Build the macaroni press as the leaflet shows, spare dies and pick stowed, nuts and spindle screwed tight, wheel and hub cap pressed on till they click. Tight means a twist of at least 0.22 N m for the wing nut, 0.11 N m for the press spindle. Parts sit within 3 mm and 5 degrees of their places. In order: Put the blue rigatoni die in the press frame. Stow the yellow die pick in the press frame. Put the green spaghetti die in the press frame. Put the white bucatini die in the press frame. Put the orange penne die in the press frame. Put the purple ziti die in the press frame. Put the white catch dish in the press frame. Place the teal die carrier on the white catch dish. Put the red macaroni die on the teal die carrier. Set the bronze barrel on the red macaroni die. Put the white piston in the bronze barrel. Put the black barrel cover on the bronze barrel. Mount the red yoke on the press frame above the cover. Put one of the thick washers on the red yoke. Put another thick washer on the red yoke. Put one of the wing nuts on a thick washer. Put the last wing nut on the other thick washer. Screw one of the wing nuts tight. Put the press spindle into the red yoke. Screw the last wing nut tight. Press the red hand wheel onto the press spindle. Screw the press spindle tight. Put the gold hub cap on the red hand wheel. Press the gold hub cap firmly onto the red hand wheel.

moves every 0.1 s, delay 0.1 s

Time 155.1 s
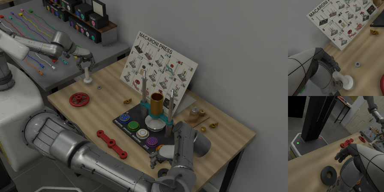C542 R529765431500600500410500543085t510500634i525601635m507601635r489543571e521683350 L428754586500600500410500457021t515472634i525433635m507436635r489457571e316695572

Lt501496501i500505500m500505500
Lt500501500i500505500m500500499
Li500505500
Lt501493498i500502499m500504498
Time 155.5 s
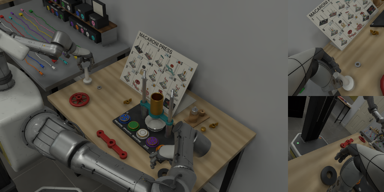C542 R529765431500600500410500543085t510500634i525601635m507601635r489543571e521683350 L428754586500600500410500457018t515472635i525439636m507437636r489457571e316695572

Lt502483497i499504498m499508498r500500498
Lt502482496r500500497
Lt502482496i499506498m499508497r500500497
Lt502483495i499507497m500509495r500500497
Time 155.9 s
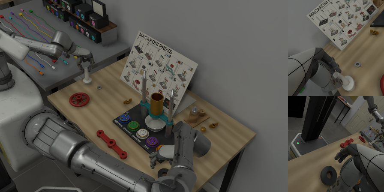C542 R529765431500600500410500543085t510500634i525601635m507601635r489543571e521683350 L428754586500600500410500457014t515469634i526439635m506438636r489457569e316695572

L500500500t501483496m500510496r500500497
Lt501484496r500500497
R499500499i500498500m500498500 L499498500t501483496r500500497
R499504500t501504500i500495500m500495500 L499491499t501483496r500499497
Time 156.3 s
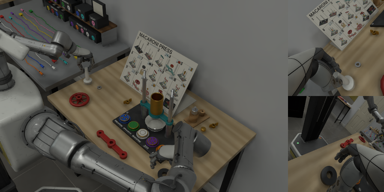C542 R529765432500600500410500543085t510500634i525601635m507601635r489543571e521683350 L428754586500600500410500457014t515469635i526439635m507439636r489457565e316695572

R499509500i500495500m500495500 L501481499t502483495m499510495r500499497
R499515500i500495500m500495500e503507506 L510473497500502500500t502483495
R499517499t501504500i500495500m500495500e503509507 L522469494501505500500t502483495r500499498
R499514500i500495500m500495500 L534468490500507500500t502481494i498508497m499511494
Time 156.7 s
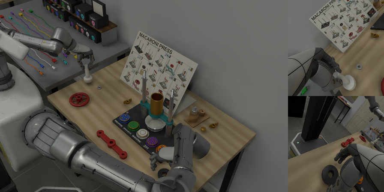C542 R528770432500600500410500543075t511504634i525595635m507595635r489543571e521686352 L431746586500600500409500459014t515469635i526439635m507439636r489456562e320691574

R499509499t501504500i500495500m500495500 L542469487500508500500t502478493i497509497m499512494r500499499
R500504499t501504500i500495500m500495500 L545470485500508500500t502477493i497510497m499513494r500498499
Rt501504500i500495500m500495500 L545471483500507499500t502477493
Rt501504500i500495500m500495500 L546472481500506499500t502478493i498510496
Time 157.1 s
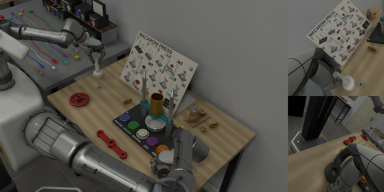C542 R528774432500600500410500543064t512509634i525589635m507589635r489543571e521688352 L449733580499600500405499469014t515468635i525439636m507439636r489454560e339692580

Rt501504500i500495500m500495500 L546474480500505499500t502477493
Rt501505500i500495500m500495500 L545475479500504500500t502477493m499513493
Rt501505500i500495500m500495500 L544475477500503500500t502477493
Rt500501500i501500500m500499500 L544476475500502499500t502477493
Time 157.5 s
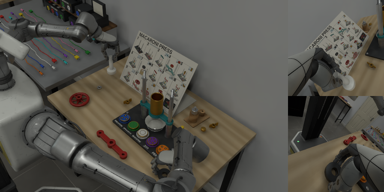C542 R528774432500600500410500543055t512513634i525584635m507583635r489543571e521687352 L469723571499600500403499476013t515469635i525439635m507439636r489453560e362692582

Rt500509499i500497499m500497499r500500499 L544477474t502477492e553491496
Rt501518498i499493499m500493498r500500497 L542477473t502477492
Rt502523496i499489498m500490497 L541478471t502478493
Rt501522497r500500497 L540479468501499499500t501478493
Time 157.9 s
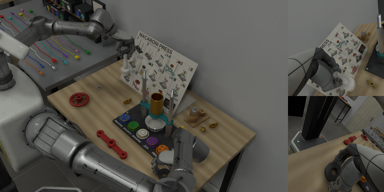C542 R529774432500600500410500543052t513515634i526583635m507583635r489543569e521687352 L489713560500600500403499478013t515468634i525439635m507439635r489453560e385687579

Rt501523496i499487498m500488497r500500497 L539479466501498499500t501478493
Rt501522496r500500497 L537480464500497499500t501478493
Rt501522496r500500497 L535481462500496499500t501478493
Rt501523497r500501497 L532482460500494499500t501478493
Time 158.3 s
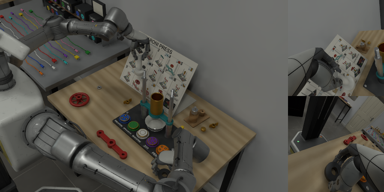C542 R529774432500600500410500543051t513515634i526582635m507582635r489543566e521687352 L506705544500600500403500474013t515468634i525439635m507439635r489453560e406682571

Rt502523497r500501497 L530483457500493499500t501478493
Rt502523497m500490498r500501497 L526485454500492500500t501478493e543484470
Rt502523496r500501498 L522486451501491500500t501478493e540483469
Rt502523496r500501498 L516489448501490499500t501478493e537487466
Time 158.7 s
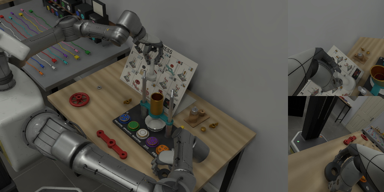C542 R529774432500600500410500543051t513515634i526582635m507582635r489545562e521687352 L519698525499600500407499463013t515468634i525439635m507439635r489453560e424675558

Rt502523496r500502499 L510493448500489499500t501478493e533492466
Rt502523496 L503500455500490499500t501478493e526496471
Rt502523496 L497506465500493500500t501478493
R498499501t502523496i498488498 L496511481500496500500t501478493
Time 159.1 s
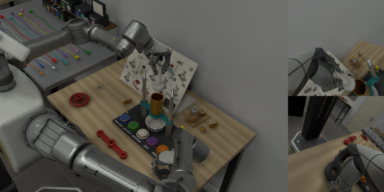C542 R529774431500600500410500543051t513515634i526582635m507582635r489547560e521687352 L523697504500600500414500450013t515468634i525439635m507439635r489453560e435673546

Rt502523496 L497512494t500478493
Rt502523496 L498508499t500478493
Rt502523496 L498502500t500478493m499513493
Rt502523496 Lt500478493
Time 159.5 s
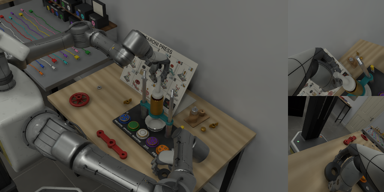C542 R528774432500600500410500543051t513515634i526582635m507582635r489547560e521687352 L523702501500600500415500448013t515468634i525439635m506439635r489453560e436675546

Rt502523496 Lt500478493
Rt502523496 Lt500478493
Rt502523496m500489497 Lt500478493
Rt502523496 Lt500478493
Rt502523496 L497498501t500478493
Rt502523496 Lt500478493
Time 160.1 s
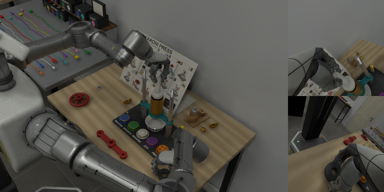C542 R528774432500600500410500543051t513515634i526582635m507582635r489547560e521687352 L522701501500600500415500448013t515468634i525439635m506440635r489453560e436675546

Rt502523496 L498499500t499478493
Rt502523496 Lt499478493
Rt502523496 Lt499478493
Rt502523496 L498501500t499478493
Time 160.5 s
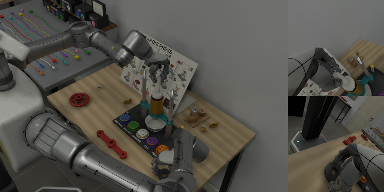C542 R528774432500600500410500543051t513515634i526582635m507582635r489547560e521687352 L522701501500600500415500448013t515468634i525439635m506440635r489453560e436675546

Rt502523496 L497505501499500499500t499478493
Rt502523496 L497514501499500498500t499478493
Rt502523496 L498524501t499478493
Rt502523496 L499532500t499478493
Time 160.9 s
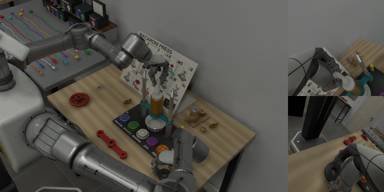C542 R528774432500600500410500543051t513515634i526582635m507582635r489547560e521687352 L522708502502600500415501448013t515468634i525439635m506440635r489453560e435680547

Rt502523496 L499536500t498478493
Rt502523496i498488498 L498531500t498478493
Rt503523496 L498523500t498478493m500513493
Rt503523496 L498513500t498478493e499506500
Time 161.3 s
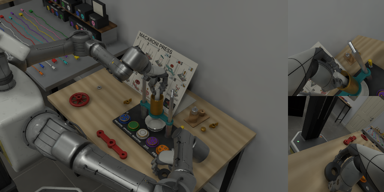C542 R528774432500600500410500543051t513515634i526582635m507582635r489547560e521687352 L522721502501600500415501448013t515468634i525439635m506440635r489453560e433689547

Rt503523496 Lt498478493
Rt503523496 Lt498478493
Rt503523496 Lt498478493
Rt503523496 Lt498478493
Rt503523496 Lt498489497i499505498m500507497
Rt503523496 Lt500499500i500501500m500501500
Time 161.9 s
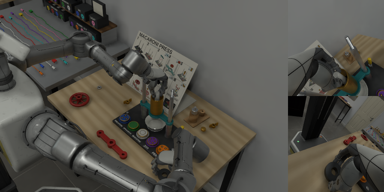C542 R528774432500600500410500543051t513515634i526582635m507582635r489547560e521687352 L522723502501600500415501448013t515468634i525439635m506440635r489453560e433689548

Rt503523496 Lt500501500i500499500m500499500
Rt503523496 L498498500
Rt503523496 L498493500i500499500m500499500
Rt503523496 L499484500t500500499i500499500m500499500
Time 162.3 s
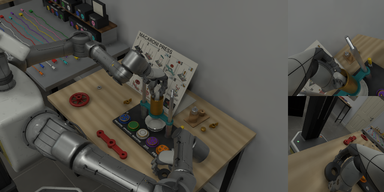C542 R528774432500600500410500543051t513515634i526582635m507582635r489547560e521687352 L522722502501600499415501448017t515471635i525437636m506438635r489453560e433689548

Rt503523496 L497478498t499504499i500495499m500495499
Rt503523496 L493477496t499507499i500489499m500488499r500502505
R499494500 L483481489500502500500t499508500i500487500m500486500
R499486500 L470488478500504500500t499508500i500487501m500487501r500501506
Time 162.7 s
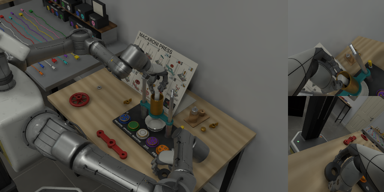C542 R528774432500600500410500543051t513515634i526582635m507582635r489547560e521687352 L520714500502600499415501448030t514476634i525429635m506429635r489454563e434684548

R497476504500502500500 L464501471500504501500t499509500i500489500m500489500r500501506e499503501
R494466511500507500500 L466515468500503501500t498510500i500489500m500489500r500501505e500500500
R493461519500512500500 L471529471500502501500t498511500i500489500m500489500r500501504e502501497
R490461526500516500500 L473539477500502501500i500492500m500492500r500501502e500515497
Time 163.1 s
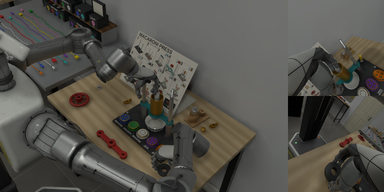C542 R527763435500600500413500550051t513515634i526582635m507582635r489547560e521680350 L507717488502600500412501453056t512487634i526414635m506414635r489456570e433685549

R489462531500518500500 L471544482500502501500t500503500e496525500
R488462533500518500500 L468544485500502501500t500499500i500498500
R488462534501518500500 L465542486500503501500
R487463534501519500500 L463540486500503501500
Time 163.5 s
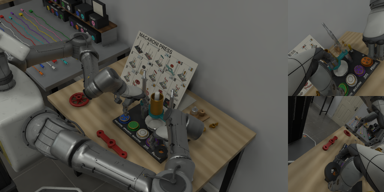C542 R523747448500600499429501570051t513515634i526582635m507582635r489547560e522675352 L494736481501600500411501455067t512491634i526408635m506408635r489457571e430697549

R488463536501519500500 L461538487500503501500
R488463537501518500500 L460537488500504501500e488526502
R489464538501518501500 L463536489500504500500e488524502
R489465539501518501500 L467534490500503500500e489524499
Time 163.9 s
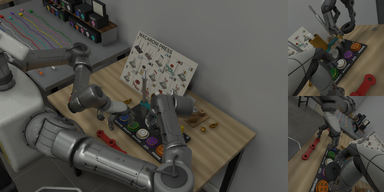C542 R519731464500600500451501587051t513515634i526582635m507582635r489547560e525673358 L478752475501600501408501460066t512490634i526408635m506408635r489457571e425709549

R490466540501518500500 L476528492e491521499
R492467540500519500500 L488521496499501501500e494513499
R496470540500519500500 L496513499
R499473540501518500500
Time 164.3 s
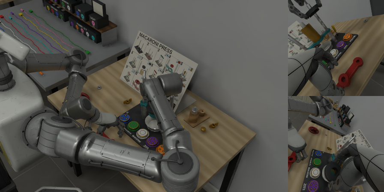C542 R516717481500600499477501597051t513515634i526582635m507582635r489547560e531673373 L470764473500600500407500462066t512490634i526408635m506408635r489457571e423715549

R502479537501518500500
R506486533501517499500
R509496527501515499500
R511507520500512500500
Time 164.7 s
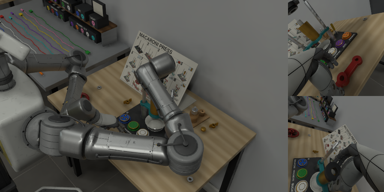C542 R518709497500600500502500600051t513515634i526582635m507582635r489547560e534675387 L470764473500600500407500462066t512490634i526408635m506408635r489457571e423715549

R509514512500508500500e502508511
R505516504
R500511500
R498505499
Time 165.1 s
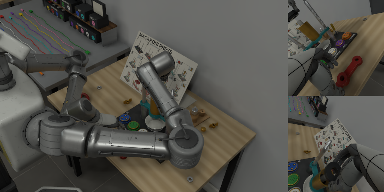C542 R522715501499600500512500599051t513515634i526582635m507582635r489547560e535678390 L470764473500600500407500462066t512490634i526408635m506408635r489457571e423715549

hold
hold
hold
R499503500501500499500 L499505500t501496500i500504500m500503500
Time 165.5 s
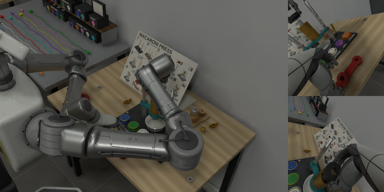C542 R522716501500600500512500599051t513515634i526582635m507582635r489547560e535678390 L470764473500600500407500462066t512490634i526408635m506408635r489457571e423715549

R499508500 L499511500t501495500i500505500m500505500
R499514500 L499517500t501495500i500505500
R499516500 L499519500t501496500i500505500m501505500
R498514500 L499515500t501496500i500505500m501505500
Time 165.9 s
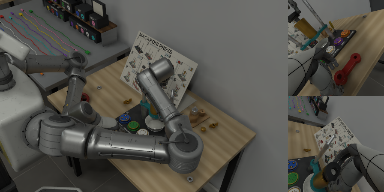C542 R522722501500600501512499599051t513515634i526582635m507582635r489547560e534682389 L470771473500600500407500462055t513485634i526414635m507413635r489457571e421719548

R498509500 L499509500t501496500i500505500m500505500
L498504500t501496500i500505500m500505500
R499500500 Lt501496500i500505500m500505500e500498501
Lt501496500i500505500m500505500
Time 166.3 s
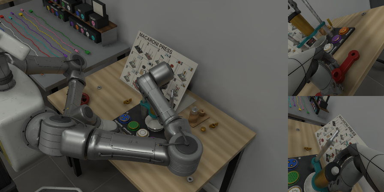C542 R522724501500600501512499599051t513515634i526582635m507582635r489547560e534683389 L470774473500600500407500462044t514480634i526420635m507420635r489457571e420720548

Lt501496500i500505500m500505500
L499499500t501497500i500505500m500505500
Lt501497500i500505500m500505500
Lt501497500i500500499m500499500
Li500502500m500501500
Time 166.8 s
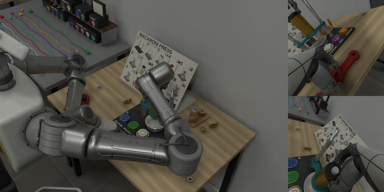C542 R522724501500600501512499599051t513515634i526582635m507582635r489547560e534683389 L470774473500600500407500462035t514476634i526425635m507425636r489457571e420720548

Lt501489498i499505499m500505498r500500498
Lt501482496i499510498m499510497r500500497
Lt501480495i499511497m499511496r500500497
Lt502479494i499512497m499511496r500500497
Lt501479495m500510497r500500497
Lt501479495r500500497
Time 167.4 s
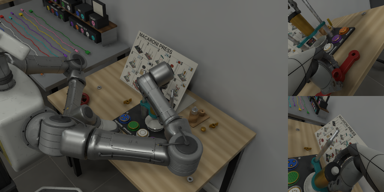C542 R522724502500600501512499599051t513515634i526582635m507582635r489547560e534683389 L470774473500600500407500462031t515474634i526427635m506427635r489457567e420720548

Lt501479495r500500497
Lt501479494r500499497
Lt500486497i498508498m500506498r500499497
Lt500486497
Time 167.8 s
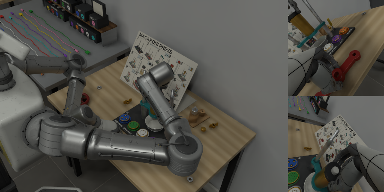C542 R522724501500600501512499599051t513515634i526582635m507582635r489547560e534683389 L470774473500600500407500462031t515474634i526427635m506427635r489456563e420720548

Lt500486497r500499498
L499500500t500486497
Lt500485497r500499499
Lt500485496r500498499
Rt502512499i499494500m500494499 Lt500485496
Rt500501500i500499500m500499500 Lt500485496
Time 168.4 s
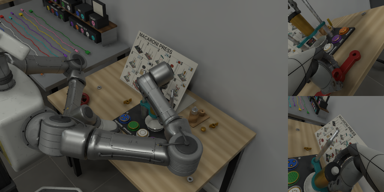C542 R522724501500600501512499599051t513515634i526582635m507582635r489547560e534683389 L470774473500600500407500462031t514474634i526427635m506427635r489454560e420720548

R498498500t500499500i500501500m500501500 L499494500t500485497
L499486500t500485497
R498493500t500499500i500501500m500501500 L502473501t500485497i499509498
R498485499i500501500m500501500 L507460503t500483496i499511498m500507498e510476504
